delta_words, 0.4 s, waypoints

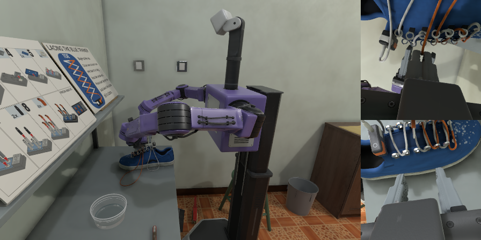R -192 463 1005, 6 79 -61, -99 0 -10, 45. L -189 438 914, 10 63 77, -99 17 -2, 4. Base. Camera 567, 1 31 95, 100 -2 0

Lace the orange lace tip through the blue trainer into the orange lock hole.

R right 0 close 33 L down 18 away 5 close 4 B500500500
